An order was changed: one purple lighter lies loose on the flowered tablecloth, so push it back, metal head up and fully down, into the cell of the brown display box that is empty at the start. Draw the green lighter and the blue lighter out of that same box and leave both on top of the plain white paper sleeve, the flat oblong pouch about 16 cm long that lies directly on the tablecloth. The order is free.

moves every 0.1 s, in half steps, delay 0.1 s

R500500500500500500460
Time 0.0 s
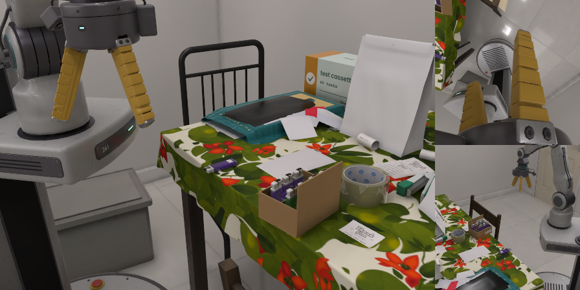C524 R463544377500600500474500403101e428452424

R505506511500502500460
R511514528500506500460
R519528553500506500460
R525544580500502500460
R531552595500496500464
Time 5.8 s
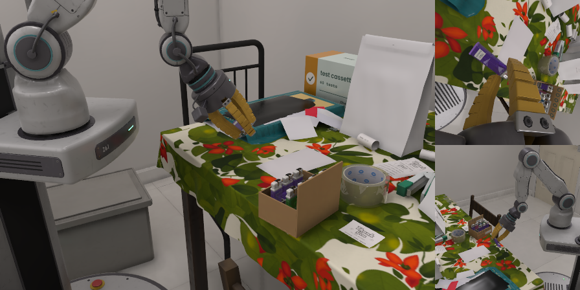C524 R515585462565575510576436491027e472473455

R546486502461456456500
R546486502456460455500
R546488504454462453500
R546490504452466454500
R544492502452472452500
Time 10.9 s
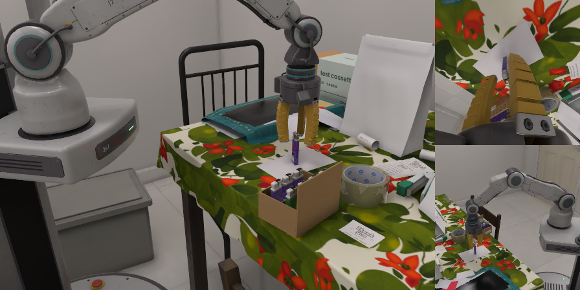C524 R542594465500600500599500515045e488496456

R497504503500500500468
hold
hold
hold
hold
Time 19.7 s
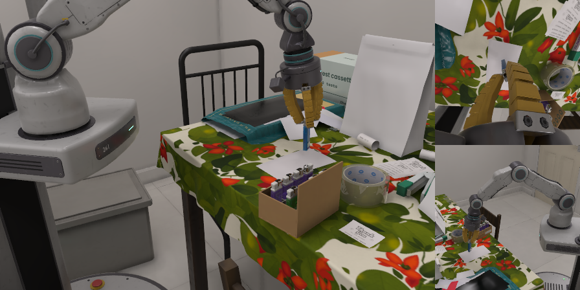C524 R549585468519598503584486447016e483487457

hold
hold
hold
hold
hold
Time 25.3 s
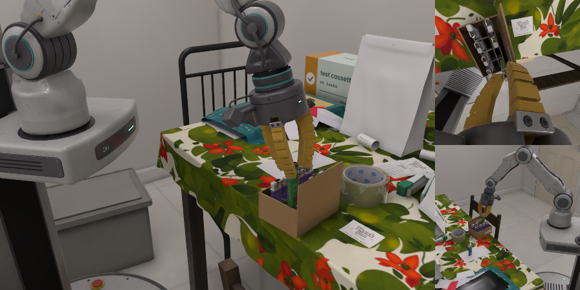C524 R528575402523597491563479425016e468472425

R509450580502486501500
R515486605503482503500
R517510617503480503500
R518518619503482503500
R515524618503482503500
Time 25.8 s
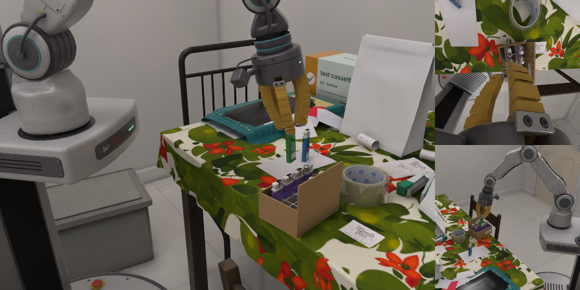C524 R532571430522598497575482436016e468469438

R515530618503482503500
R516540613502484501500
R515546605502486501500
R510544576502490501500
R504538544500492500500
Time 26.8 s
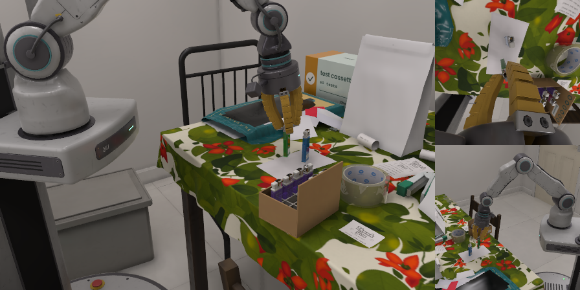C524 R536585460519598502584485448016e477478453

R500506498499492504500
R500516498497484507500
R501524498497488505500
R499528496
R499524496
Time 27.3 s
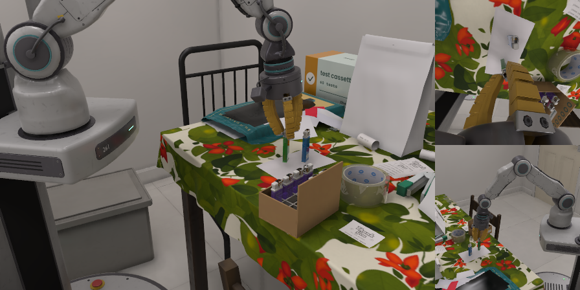C524 R536590460515599502589487455016e480482453

R498518499500500500514
R500508498
hold
hold
hold
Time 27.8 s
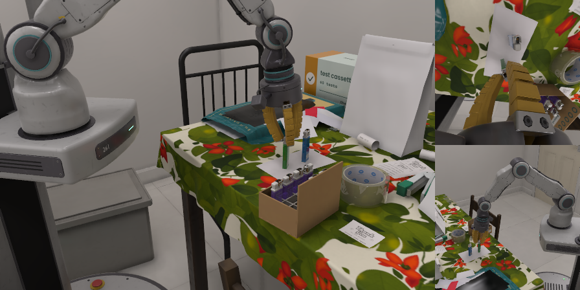C524 R536592460515599502589487456021e481484453

hold
R500496500
R500484500
R498466499500500500529
R489438496
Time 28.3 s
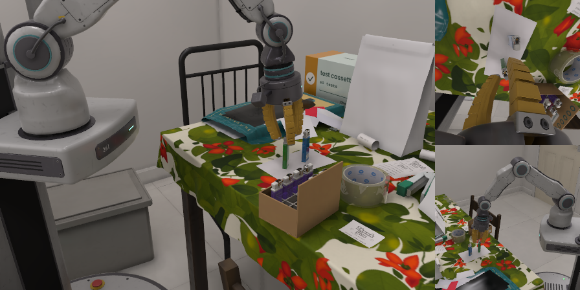C524 R536588460515599502589487456030e479481453

R478420495
R459416493
R449424492
R457442494
R474462496
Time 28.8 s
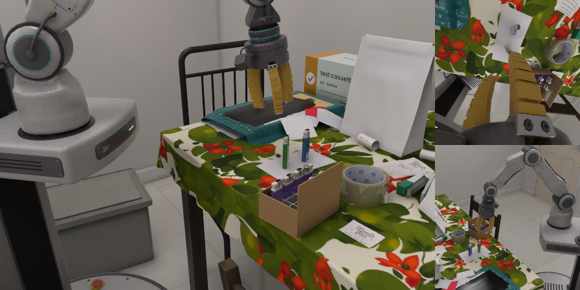C524 R527569459516599502589487455056e468468452

R489482498
hold
hold
hold
hold
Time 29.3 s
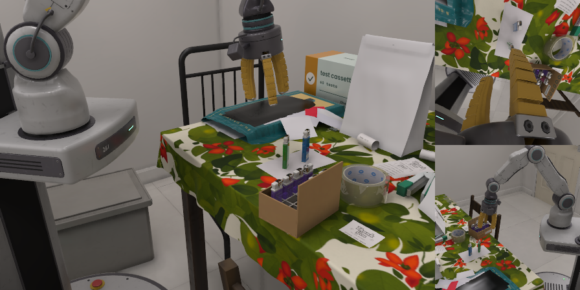C524 R525566459515599502589487456060e463465451

hold
hold
hold
hold
hold
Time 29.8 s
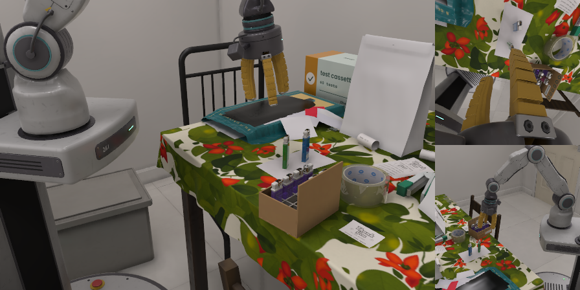C524 R525566459515599502589487455060e463465451

hold
hold
hold
hold
hold
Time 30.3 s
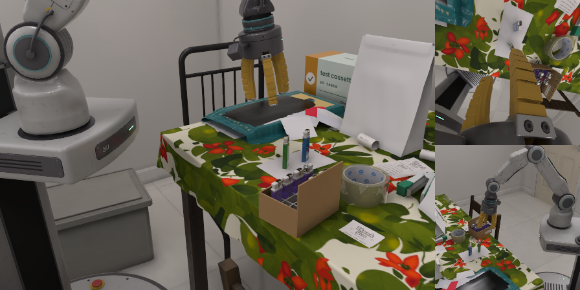C524 R525566459515599502589487455060e463465451

done
